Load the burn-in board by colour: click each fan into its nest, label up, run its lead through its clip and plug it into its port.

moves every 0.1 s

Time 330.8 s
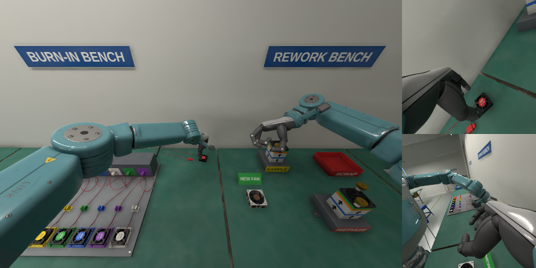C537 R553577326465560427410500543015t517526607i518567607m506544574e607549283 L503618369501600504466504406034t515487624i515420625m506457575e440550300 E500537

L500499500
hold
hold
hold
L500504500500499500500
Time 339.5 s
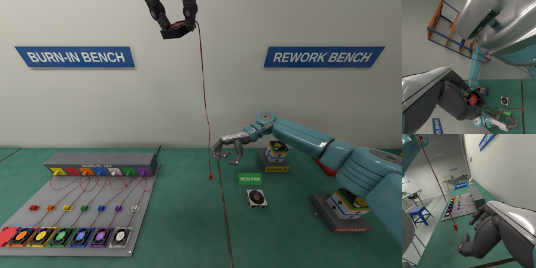C537 R520592326466557426409500542015t517526607i518567607m506544574e592560291 L493497310526594522423507564024t514484624i515434625m507455563e427503287 E500537

hold
hold
hold
hold
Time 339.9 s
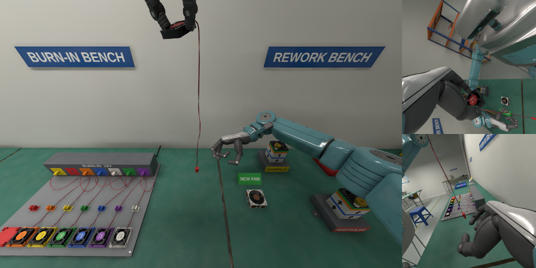C537 R520592326466557426409500542015t517526607i518567607m506544574e592560291 L493497310526594522423507564024t514484624i515434625m507455563e427503287 E500537

hold
hold
hold
hold
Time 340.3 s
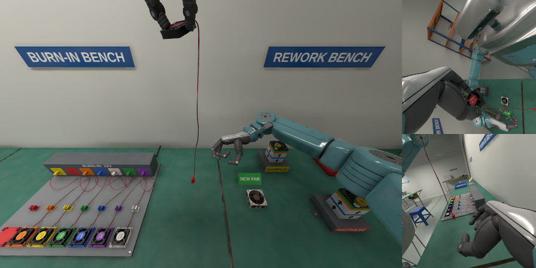C537 R520592326466557426409500542015t517526607i518567607m506544574e592560291 L493497310526594522423507564024t514484624i515434625m507455563e427503287 E500537

hold
hold
hold
hold
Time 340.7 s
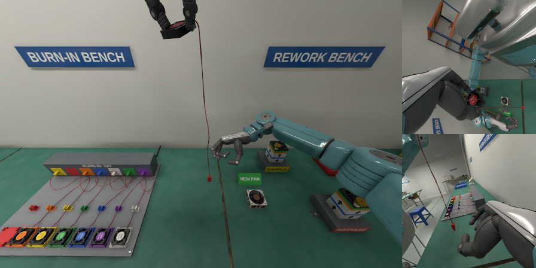C537 R520592326466557426409500542015t517526607i518567607m506544574e592560291 L493497310526594522423507564024t514484624i515434625m507455563e427503287 E500537

hold
hold
hold
hold
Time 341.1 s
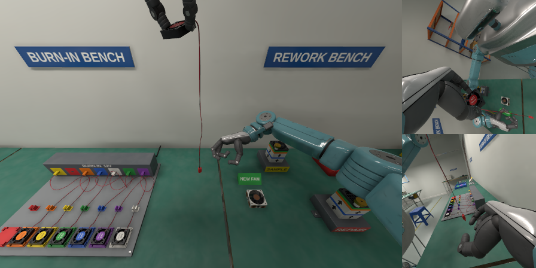C537 R520592326466557426409500542015t517526607i518567607m506544574e592560291 L493497310526594522423507564024t514484624i515434625m507455563e427503287 E500537

hold
hold
hold
hold
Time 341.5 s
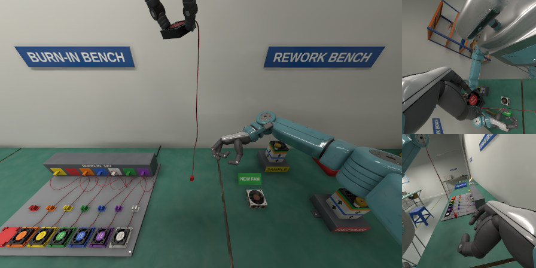C537 R520592326466557426409500542015t517526607i518567607m506544574e592560291 L493497310526594522423507564024t514484624i515434625m507455563e427503287 E500537

hold
hold
hold
hold
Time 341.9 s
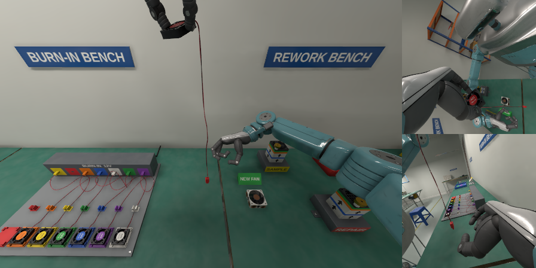C537 R520592326466557426409500542015t517526607i518567607m506544574e592560291 L493497310526594522423507564024t514484624i515434625m507455563e427503287 E500537

hold
hold
hold
hold
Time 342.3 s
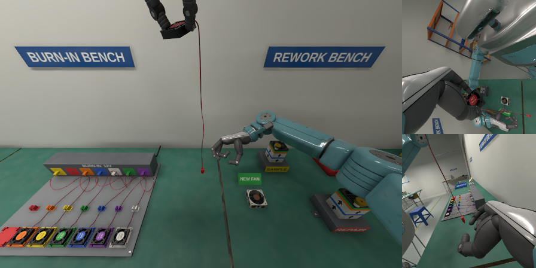C537 R520592326466557426409500542015t517526607i518567607m506544574e592560291 L493497310526594522423507564024t514484624i515434625m507455563e427503287 E500537

hold
hold
hold
hold
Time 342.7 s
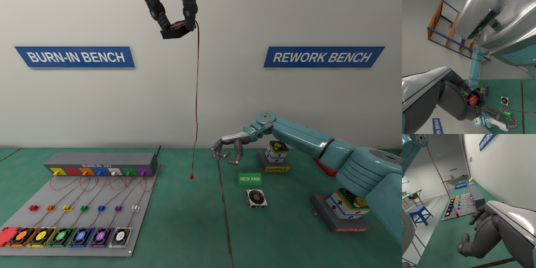C537 R520592326466557426409500542015t517526607i518567607m506544574e592560291 L493497310526594522423507564024t514484624i515434625m507455563e427503287 E500537

hold
hold
hold
hold
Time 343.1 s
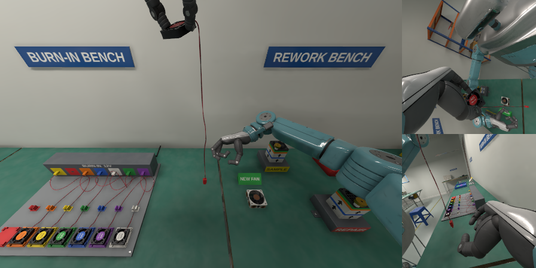C537 R520592326466557426409500542015t517526607i518567607m506544574e592560291 L493497310526594522423507564024t514484624i515434625m507455563e427503287 E500537

hold
hold
hold
hold
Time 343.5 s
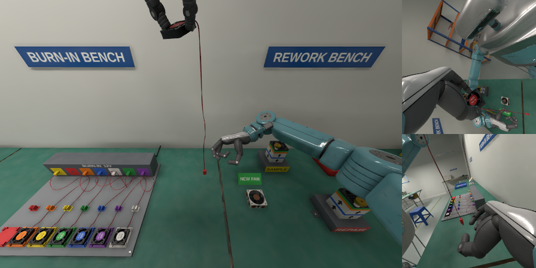C537 R520592326466557426409500542015t517526607i518567607m506544574e592560291 L493497310526594522423507564024t514484624i515434625m507455563e427503287 E500537

hold
hold
hold
hold
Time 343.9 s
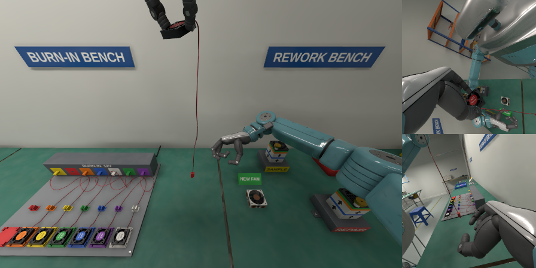C537 R520592326466557426409500542015t517526607i518567607m506544574e592560291 L493497310526594522423507564024t514484624i515434625m507455563e427503287 E500537

hold
hold
hold
hold
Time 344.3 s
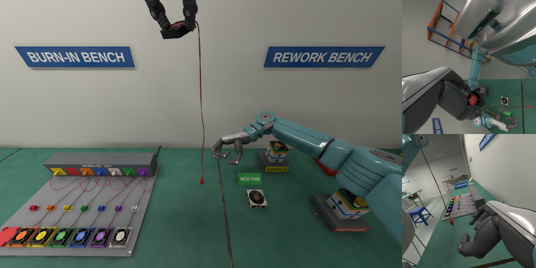C537 R520592326466557426409500542015t517526607i518567607m506544574e592560291 L493497310526594522423507564024t514484624i515434625m507455563e427503287 E500537

hold
hold
hold
hold
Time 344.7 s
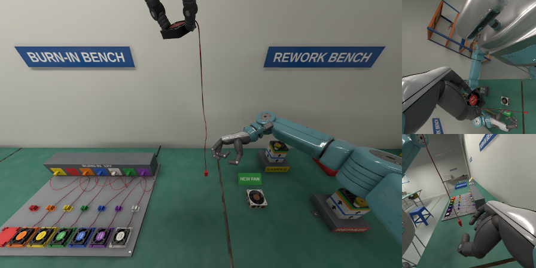C537 R520592326466557426409500542015t517526607i518567607m506544574e592560291 L493497310526594522423507564024t514484624i515434625m507455563e427503287 E500537

hold
hold
hold
hold
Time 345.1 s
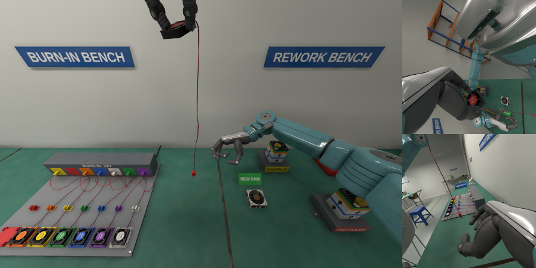C537 R520592326466557426409500542015t517526607i518567607m506544574e592560291 L493497310526594522423507564024t514484624i515434625m507455563e427503287 E500537

hold
hold
hold
hold
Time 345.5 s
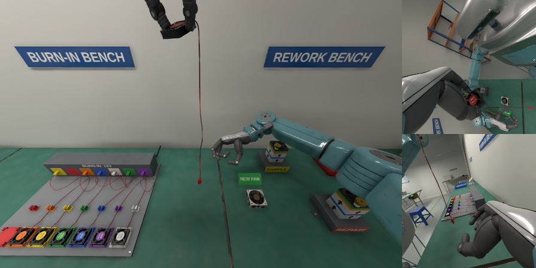C537 R520592326466557426409500542015t517526607i518567607m506544574e592560291 L493497310526594522423507564024t514484624i515434625m507455563e427503287 E500537

hold
hold
hold
hold
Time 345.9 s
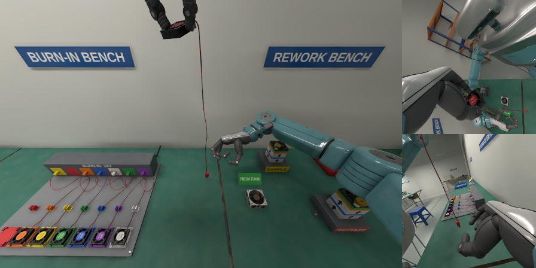C537 R520592326466557426409500542015t517526607i518567607m506544574e592560291 L493497310526594522423507564024t514484624i515434625m507455563e427503287 E500537

hold
hold
hold
hold
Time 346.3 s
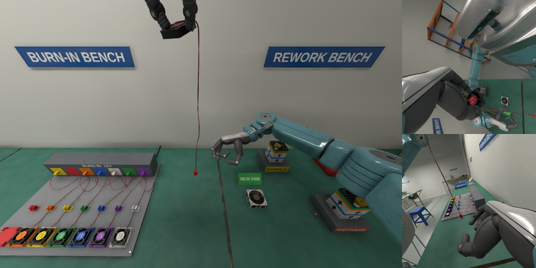C537 R520592326466557426409500542015t517526607i518567607m506544574e592560291 L493497310526594522423507564024t514484624i515434625m507455563e427503287 E500537

hold
hold
hold
hold
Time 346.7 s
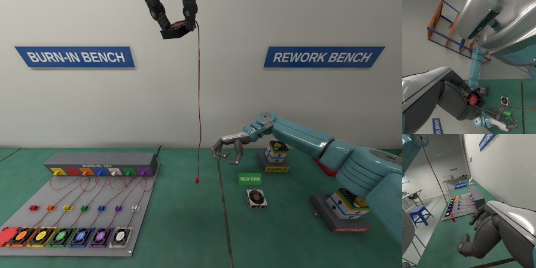C537 R520592326466557426409500542015t517526607i518567607m506544574e592560291 L493497310526594522423507564024t514484624i515434625m507455563e427503287 E500537

hold
hold
hold
hold
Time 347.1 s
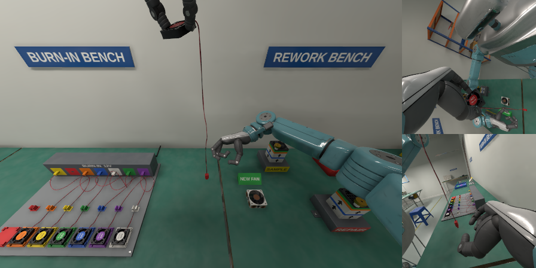C537 R520592326466557426409500542015t517526607i518567607m506544574e592560291 L493497310526594522423507564024t514484624i515434625m507455563e427503287 E500537

hold
hold
hold
hold
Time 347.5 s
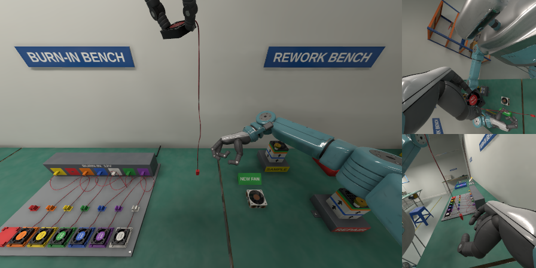C537 R520592326466557426409500542015t517526607i518567607m506544574e592560291 L493497310526594522423507564024t514484624i515434625m507455563e427503287 E500537

hold
hold
hold
hold
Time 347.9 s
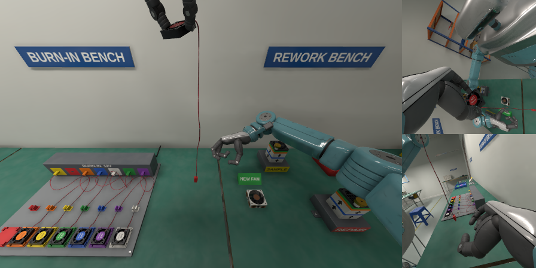C537 R520592326466557426409500542015t517526607i518567607m506544574e592560291 L493497310526594522423507564024t514484624i515434625m507455563e427503287 E500537

hold
hold
hold
hold
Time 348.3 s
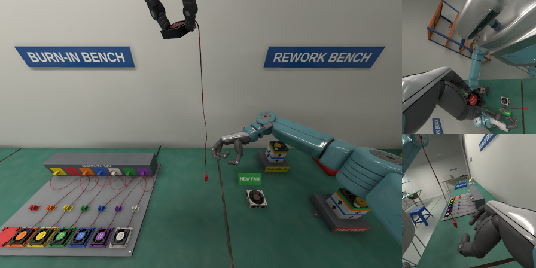C537 R520592326466557426409500542015t517526607i518567607m506544574e592560291 L493497310526594522423507564024t514484624i515434625m507455563e427503287 E500537

hold
hold
hold
hold
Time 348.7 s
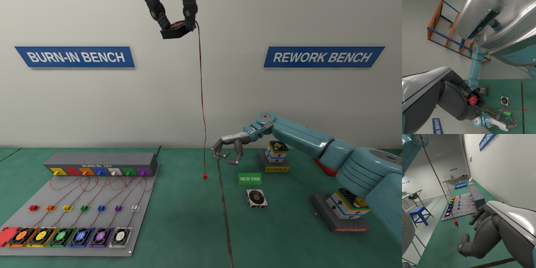C537 R520592326466557426409500542015t517526607i518567607m506544574e592560291 L493497310526594522423507564024t514484624i515434625m507455563e427503287 E500537

hold
hold
hold
hold
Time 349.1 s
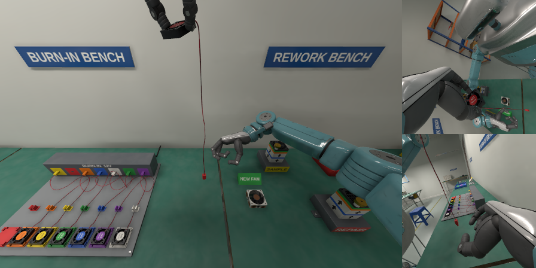C537 R520592326466557426409500542015t517526607i518567607m506544574e592560291 L493497310526594522423507564024t514484624i515434625m507455563e427503287 E500537

hold
hold
hold
hold
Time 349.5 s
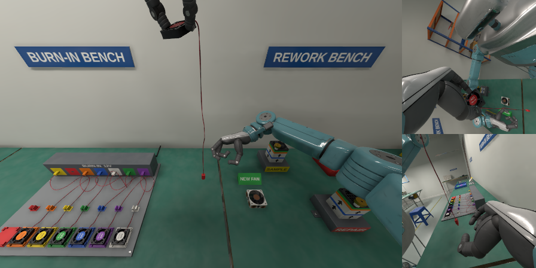C537 R520592326466557426409500542015t517526607i518567607m506544574e592560291 L493497310526594522423507564024t514484624i515434625m507455563e427503287 E500537

hold
hold
hold
hold
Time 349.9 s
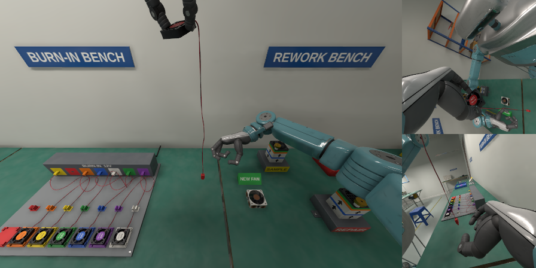C537 R520592326466557426409500542015t517526607i518567607m506544574e592560291 L493497310526594522423507564024t514484624i515434625m507455563e427503287 E500537

hold
hold
hold
L502500498
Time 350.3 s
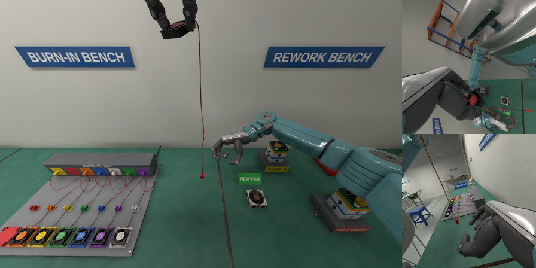C537 R520592326466557426409500542015t517526607i518567607m506544574e592560291 L493497310526594522423507564024t514484624i515434625m507455563e427503287 E500537

L504500495
L507499491
L509499487
L512500483
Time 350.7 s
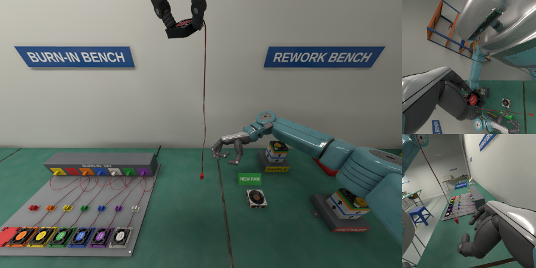C537 R520592326466557426409500542015t517526607i518567607m506544574e591560291 L496497305526594522423507564024t514484624i515434625m507455563e427503287 E500537

L514501480
L515500479
L515500479e500496497
L514500481
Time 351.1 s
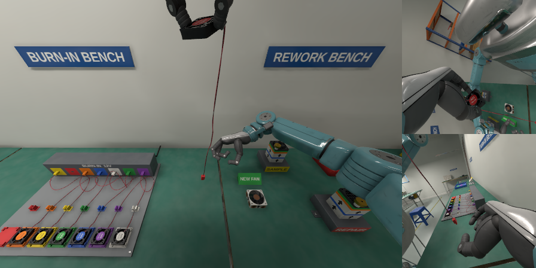C537 R520592326466557426409500542015t517526607i518567607m506544574e591560291 L502497296526594522423506563024t514484624i515434625m507455563e427502286 E500537

L511500485
L508499489
L504500493
L502500497
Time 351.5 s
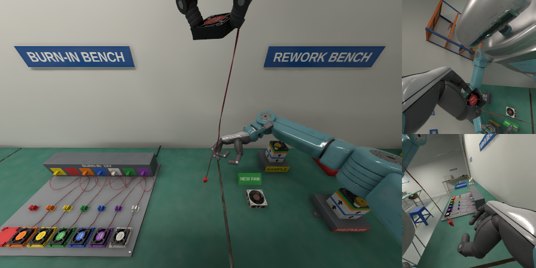C537 R520592326466557426409500542015t517526607i518567607m506544574e592560291 L505497292526594522423507564024t514484624i515434625m507455563e428501286 E500537

hold
hold
hold
hold
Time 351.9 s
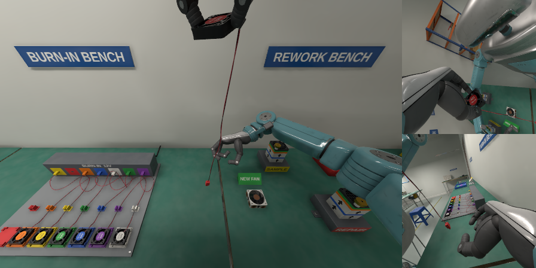C537 R520592326466557426409500542015t517526607i518567607m506544574e592560291 L505497292526594522423507564024t514484624i515434625m507455563e428501286 E500537

hold
hold
hold
hold
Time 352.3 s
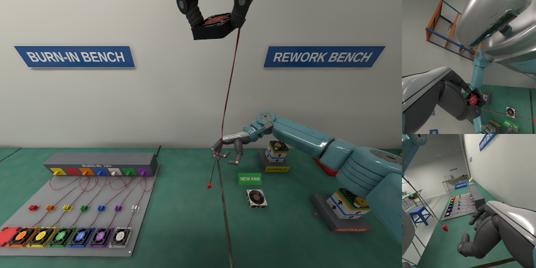C537 R520592326466557426409500542015t517526607i518567607m506544574e592560291 L505497292526594522423507564024t514484624i515434625m507455563e428501286 E500537

hold
hold
hold
hold
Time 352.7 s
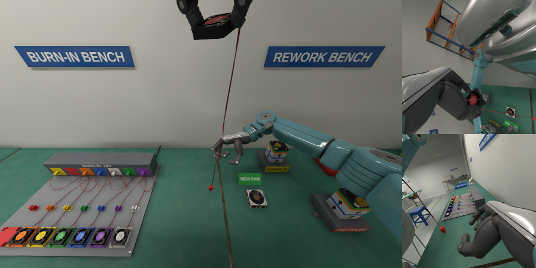C537 R520592326466557426409500542015t517526607i518567607m506544574e592560291 L505497292526594522423507564024t514484624i515434625m507455563e428501286 E500537

hold
hold
hold
hold
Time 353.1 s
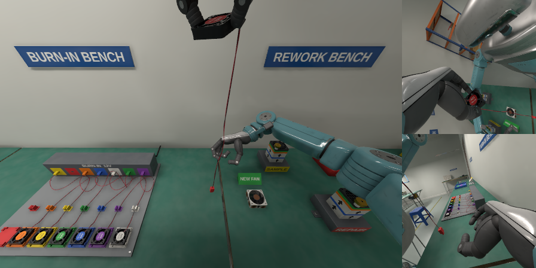C537 R520592326466557426409500542015t517526607i518567607m506544574e592560291 L505497292526594522423507564024t514484624i515434625m507455563e428501286 E500537

hold
hold
hold
hold
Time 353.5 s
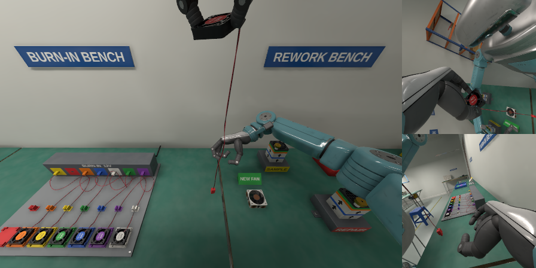C537 R520592326466557426409500542015t517526607i518567607m506544574e592560291 L505497292526594522423507564024t514484624i515434625m507455563e428501286 E500537

hold
hold
hold
hold
